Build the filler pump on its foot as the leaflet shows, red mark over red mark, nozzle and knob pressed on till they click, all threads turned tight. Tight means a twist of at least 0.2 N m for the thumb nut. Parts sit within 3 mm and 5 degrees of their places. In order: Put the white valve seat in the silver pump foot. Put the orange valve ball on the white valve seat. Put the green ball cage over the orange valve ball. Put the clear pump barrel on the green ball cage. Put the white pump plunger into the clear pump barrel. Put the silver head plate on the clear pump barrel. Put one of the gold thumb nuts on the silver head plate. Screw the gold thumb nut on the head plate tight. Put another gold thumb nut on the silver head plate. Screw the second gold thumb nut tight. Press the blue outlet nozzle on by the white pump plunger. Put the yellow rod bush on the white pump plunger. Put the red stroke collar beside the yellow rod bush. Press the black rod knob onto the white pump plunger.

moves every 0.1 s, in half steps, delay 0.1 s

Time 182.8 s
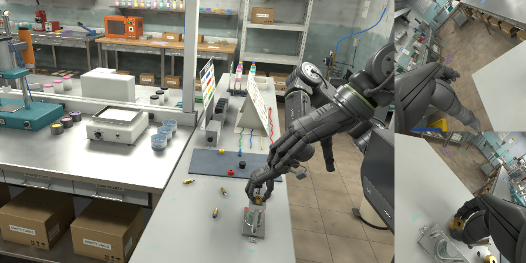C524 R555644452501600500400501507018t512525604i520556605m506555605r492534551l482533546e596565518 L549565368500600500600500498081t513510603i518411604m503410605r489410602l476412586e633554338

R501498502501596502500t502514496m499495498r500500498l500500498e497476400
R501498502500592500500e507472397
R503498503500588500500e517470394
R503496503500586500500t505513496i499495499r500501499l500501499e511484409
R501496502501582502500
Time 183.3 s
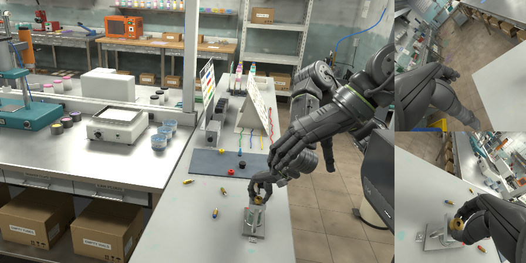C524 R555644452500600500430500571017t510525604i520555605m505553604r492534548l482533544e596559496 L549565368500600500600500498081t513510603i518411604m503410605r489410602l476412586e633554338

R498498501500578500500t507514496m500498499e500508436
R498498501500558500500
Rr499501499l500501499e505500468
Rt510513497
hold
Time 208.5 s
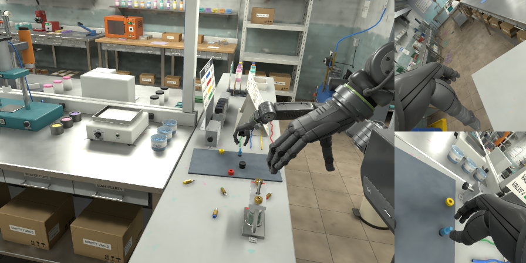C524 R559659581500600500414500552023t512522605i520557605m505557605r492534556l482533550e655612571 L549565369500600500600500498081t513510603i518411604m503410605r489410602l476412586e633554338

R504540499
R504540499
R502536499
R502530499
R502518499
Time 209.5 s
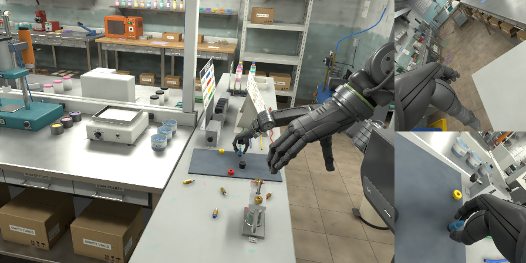C524 R559670582500600500414500552021t512523605i520556605m505556605r492534556l482533550e654611571 L549565369500600500600500498081t513510603i518411604m503410605r489410602l476412586e633554338

Rt500505500i500495500m500495500
Rt500505500i500495500m500495500
Rt500505500i500495500m500495500
Rt500501500i500498500m500499500
Rt500506498i500498499m500499499r500500499l500500499
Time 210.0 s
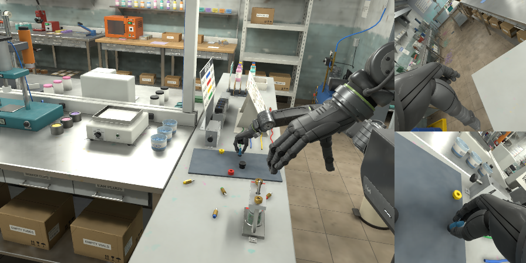C524 R559670581500600500414500552010t513528605i520550606m505550606r492534556l482533550e654611571 L549565369500600500600500498081t513510603i518411604m503410605r489410602l476412586e633554338

Rr500500497l500500498
Rt500508498i500496499m500496499
Ri499496499l501500498
Rr500500498l501500498
hold
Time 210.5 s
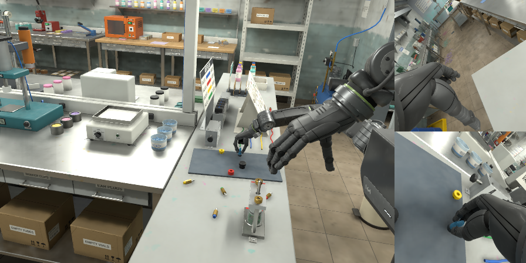C524 R559670582500600500414500552009t512529605i520549606m505551606r492534553l482533548e654611571 L549565369500600500600500498081t513510603i518411604m503410605r489410602l476412586e633554338

hold
R498476488t502513496i499494498m500493497r500501499
R494454474500498500500t503520492i498490496m499490495l500501499
R486436442500492500500t504526488i498487495m499487493r500501498l500500498
R479436414500486500500t503525489l500500498
R475438392500482500500r499500498l500500498
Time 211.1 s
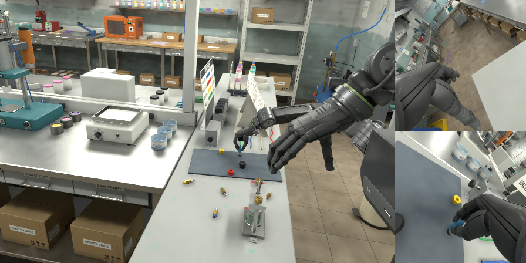C524 R558664577500600500414500550007t513530605i520549605m505550605r492535551l482534546e654611571 L549565369500600500600500498081t513510603i518411604m503410605r489410602l476412586e633554338

R474442385500482500500r499500498
R477446380500482500500l500501499
R482450379500482500500
R485452376497484500500r500501499l500501499
R489454375497484500500
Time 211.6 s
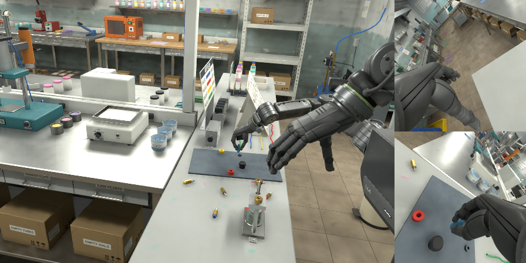C524 R552651553500600501408500538006t513531604i521548605m505550605r491535548l482534544e645605570 L548565369500600500600500498081t513510603i518411604m503410605r489410602l476412586e633554338

R494456374497484500500
R496456374500484500500
R501458373500484500500
R504460374500484500500
R508462373498484501500e433454464
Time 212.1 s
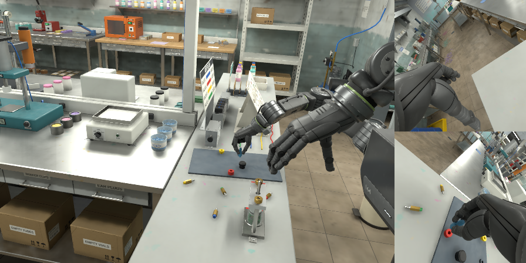C524 R551642528500600501404500528006t513531604i521548605m505550605r491536548l482535543e632598567 L548565369500600500600500498081t513510603i518411604m503410605r489410602l476412586e633554338

R512464372497484500500e435440457
R518466372497482500500e440424448
R521466373500482500500e441420440
R525470375500482500500e445418431
R528476375500482500500e448424426
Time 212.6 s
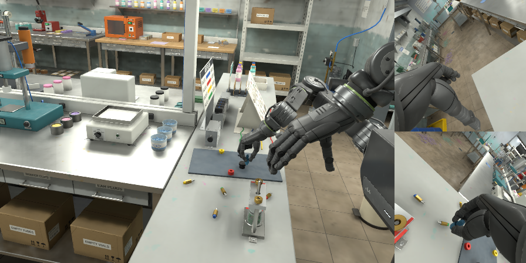C524 R553634496500600500401500515006t513531604i521548605m505550605r491536548l482535543e618584557 L548565369500600500600500498081t513510603i518411604m503410605r489410602l476412586e633554338

R530490381499482498500e448438426
R531508392499482498500e450462432
R523530430e458490454
R514546466e470510478
R505538493e482514494
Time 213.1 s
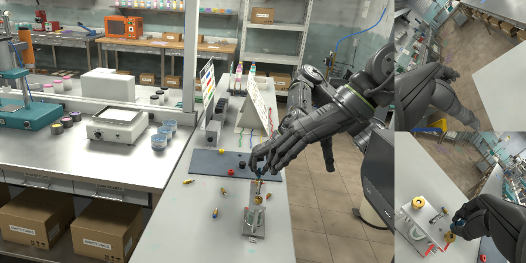C524 R559633472500600501400500502006t513531604i521548605m505550605r491536548l482535543e607572542 L549565368500600500600500498081t513510603i518411604m503410605r489410602l476412586e633554338

hold
R503506503498500501500
Ri496487495r500501499
hold
hold
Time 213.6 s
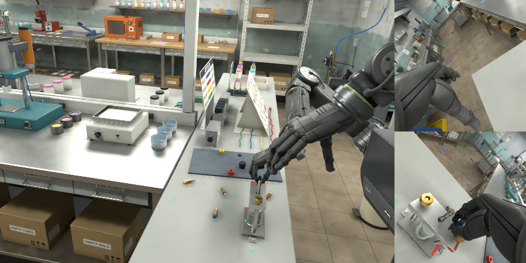C524 R559638471500600500400500501006t513531604i521548605m505550605r491536547l482535543e605574541 L549565368500600500600500498081t513510603i518411604m503410605r489410602l476412586e633554338

R501504502501500504500
R501510502499500508500
R503514500
R503514500
R503510500
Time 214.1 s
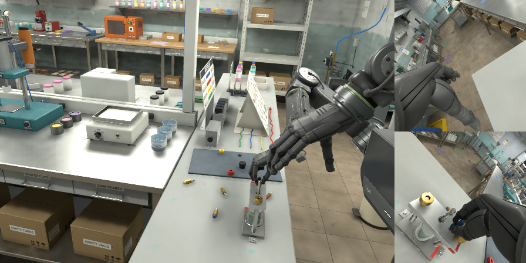C524 R559640471497600500400497501006t513531605i520548606m505550605r491537547l482535543e604574541 L548565368500600500600500498081t513510603i518411604m503410605r489410602l476412586e633554338

hold
hold
R501506502
R501512502
R501514502
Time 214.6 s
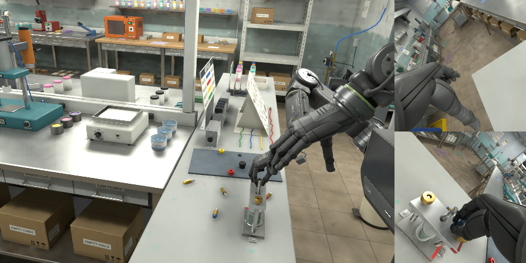C524 R559641471496600500400496501006t513531605i520548606m505550605r491537547l482535543e604575541 L549565368500600500600500498081t513510603i518411604m503410605r489410602l476412586e633554338

R503518503
R503522503
R503524503
Ri498488495m500488495
hold
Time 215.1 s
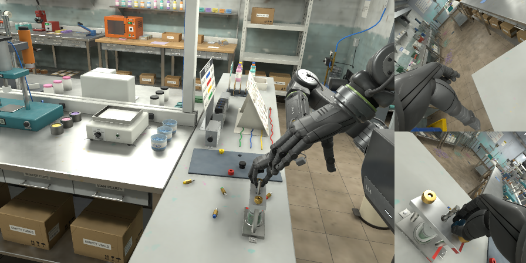C524 R559642471495600499400495501006t513531604i520548606m505550605r491537547l482535543e603576541 L549565368500600500600500498081t513510603i518411604m503410605r489410602l476412586e633554338

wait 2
R501512502
R501510502
R503504500
R502498499
R502498499
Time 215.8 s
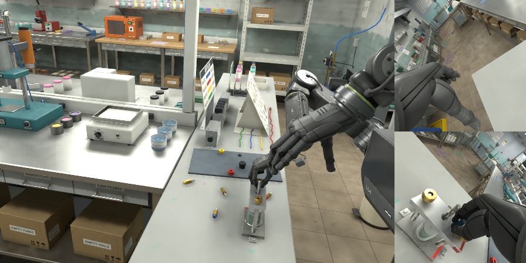C524 R559643471496600500400496502005t513531604i521547605m505551605r491537547l482535543e603576541 L549565368500600500600500498081t513510603i518411604m503410605r489410602l476412586e632554338

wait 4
Rt502518493i497492497m500489496
R503498500t501514495i498494498m500491497
Rt501511496i498495498m500493497
R502496499t501509497i499496498
Rt501508498m499494498
R502494499t501507498i499497499m500495498r500499501l500500501
Rt501507498m500496498r500499502
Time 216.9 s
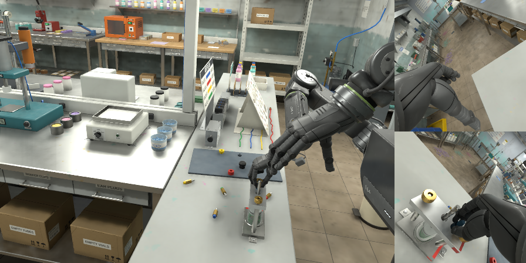C524 R559643471497600500400497501007t513530605i521548605m505551606r491537547l482535543e603576541 L548565369500600500600500498081t513510603i518411604m503410605r489410602l476412586e633554338

Rt501506498m500496498l501499502
Ri499498499r500499502l501499502
Rr500499502
Rt500505499l500500502
Rt500504499i500498500m500497499l500500501
R503494500t500501500i500499500m500499500l500500499
Rt500499500i500501500m500501500r500500499l500500499
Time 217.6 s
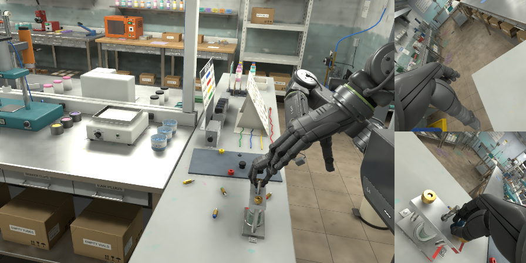C524 R559642471497600500400497501009t513529605i520549606m505551606r492535551l482534546e603576541 L548565369500600500600500498081t513510603i518411604m503410605r489410602l476412586e633554338

R504492499m500501500
R503488503t500498500i500502500m500502500
R499474518t500497500i500503500m500502500
R496462539t500494500i500506500m500505500r500500501l500500501e538492531
R488462571t500494500i500506500m500504499r500500502e557504554
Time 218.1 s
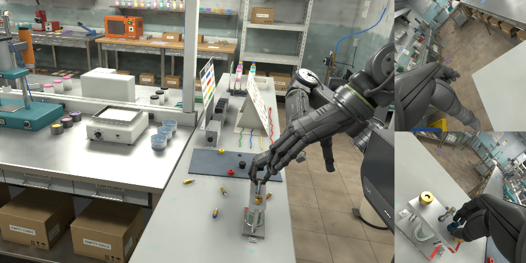C524 R559639472496600500400496501014t513526605i520552606m505554606r492535550l482534545e604575542 L548565368500600500600500498081t513510603i518411604m503410605r489410602l476412586e633554338

R485472599e572520570
R480484619500500497500t500498499l500500501
R478494626r500500502l500500501
R476502627t500495500i500506500m500505500l500500501
R478508626l500500501
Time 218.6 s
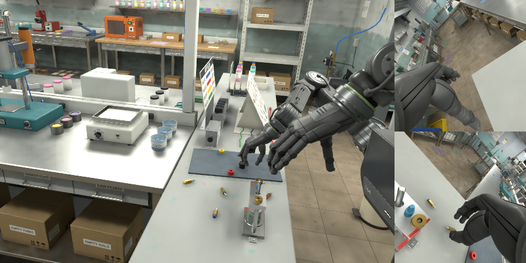C524 R554634495498600499400498501023t513521604i520557606m505557605r492534552l481534547e620581557 L549565369500600500600500498081t513510603i518411604m503410605r489410602l476412586e633554338

R478512626t500495500r500500502l500500501
R481516626l500500501
R481520626r500499502l501499503
R478520626502500499500
R477522624l501500501
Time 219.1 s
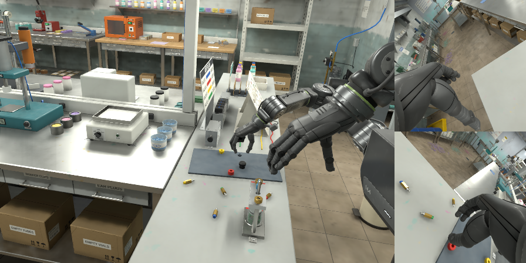C524 R549638523498600499400498501034t512516604i520563606m505562605r492534555l482533549e634594567 L549565369500600500600500498081t513510603i518411604m503410605r489410602l476412586e633554338

R478524623l501500500
R480528622
R480530622503502500500
R479532620
R479536620502502499500
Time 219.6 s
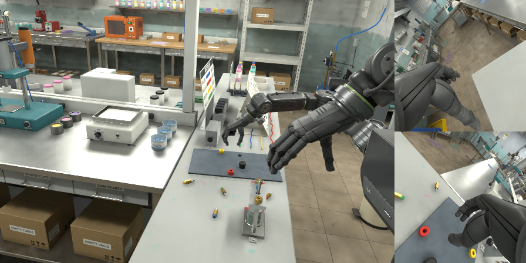C524 R544644551499600499400499501034t512516604i520563606m505562605r492533555l483533550e641601569 L549565369500600500600500498081t513510603i518411604m503410605r489410602l476412586e633554338

R477540618
R478544616
R478550610
R481556600503500500500
R486556575
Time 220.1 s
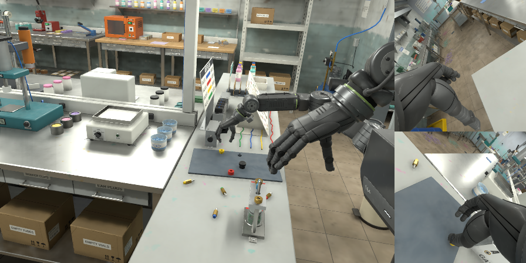C524 R539654577500600499400500502034t512516604i520563606m505562605r492533555l483533550e637603569 L548565369500600500600500498081t513510603i518411604m503410605r489410602l476412586e633554338

R492552550
R496534524
hold
hold
R500498497
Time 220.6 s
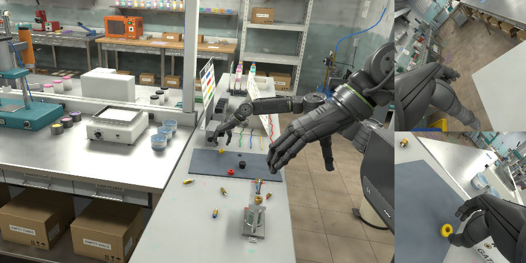C524 R537663586500600500400500502034t512516604i520563606m505562605r492533555l483533550e631605567 L549565369500600500600500498081t513510603i518411604m503410605r489410602l476412586e633554338

hold
R500502497
R503518497
R503536497
R503546497
R502540499
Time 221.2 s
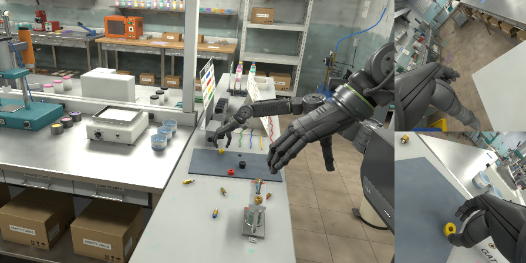C524 R537667586500600500400500502034t512516604i520563606m505562605r492533555l483533550e630605567 L549565369500600500600500498081t513510603i518411604m503410605r489410602l476412586e633554338

R502526499
hold
hold
Rt500503500i499496500m500497500
Rt500505500i499494500m500495500
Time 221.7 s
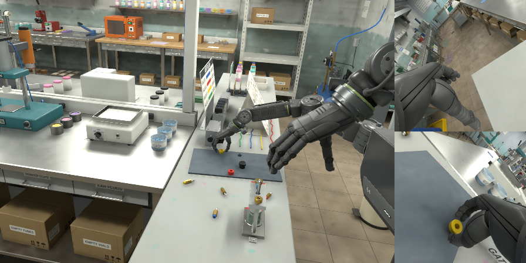C524 R537672586500600500400500502034t512516604i520563606m505562605r492533555l483533550e629607566 L549565369500600500600500498081t513510603i518411604m503410605r489410602l476412586e633554338

Ri500494500m500495500
Rt500504500i500494500m500495500
Rt500504500m500495500
Rt500504500i500497500
Rt500502499i500498499m500499499
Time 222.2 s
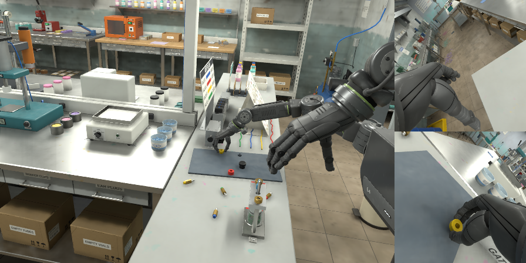C524 R537672586500600500400500502022t512521605i520555606m505555606r492533555l483533550e629607566 L548565369500600500600500498081t513510603i518411604m503410605r489410602l476412586e633554338

Rt501506499i500496499m500498499r500501498l500500499
Rr500500497l500500498
Rt501507499m500497499
Ri499496499r500500498l500500498
Rr500500498l500500498
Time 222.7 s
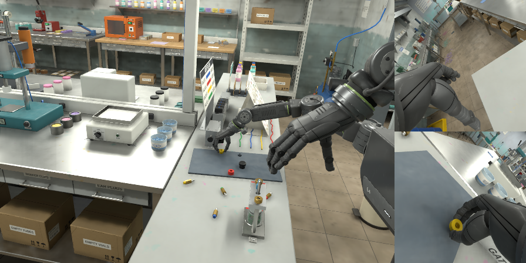C524 R537672586500600500400500502020t513522604i521554606m505555605r492534553l482533548e629607566 L548565369500600500600500498081t513510603i518411604m503410605r489410602l476412586e633554338

hold
hold
R505474483r500501499l500501499
R508450465
R514428435
R517422409
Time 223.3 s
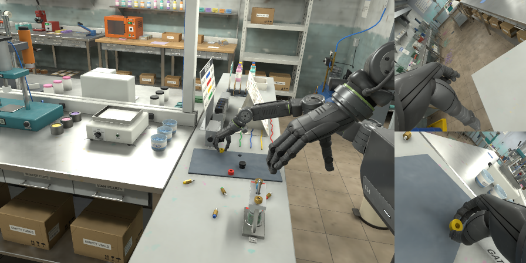C524 R537668583500600500400500502020t513522605i520554606m505555605r492534551l482534546e631606567 L548565369500600500600500498081t513510603i518411604m503410605r489410602l476412586e633554338

R519424390
R520428381
R522434377
R522440374
R522442374
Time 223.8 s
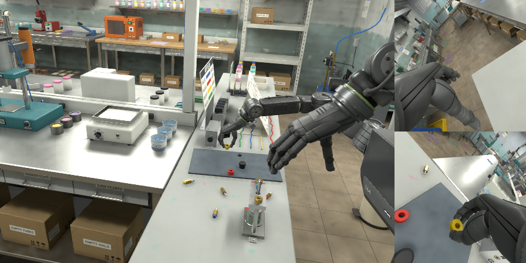C524 R541653561499600501400499502020t513522605i520554606m505555605r492534550l482534546e639604569 L549565369500600500600500498081t513510603i518411604m503410605r489410602l476412586e633554338

R522444372
R522448372e475472492
R523450369e463462486
R524452370
R525454369
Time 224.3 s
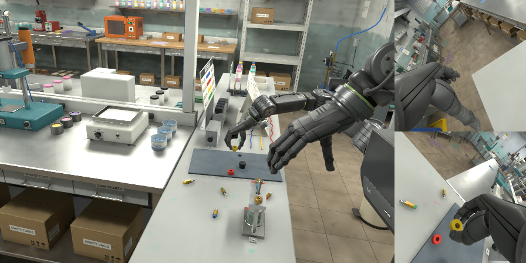C524 R545641533499600501400499502020t513522605i520554606m505555605r492534550l482534546e636599568 L549565369500600500600500498081t513510603i518411604m503410605r489410602l476412586e633554338

R524456367e443448471
R523458369e437442463
R523458369e432438454
R523460369e430438446
R524462367e432430434
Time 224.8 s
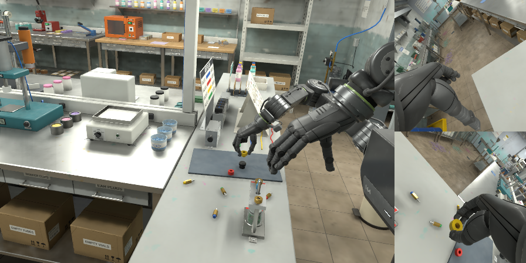C524 R550631504500600501400500502020t513522605i520554606m505555605r492534550l482534546e624588561 L548565369500600500600500498081t513510603i518411604m503410605r489410602l476412586e633554338

R524466367e439412418
R524470367e444408409
R524478373e454408398
R521490393e461432410
R517504419e469458430
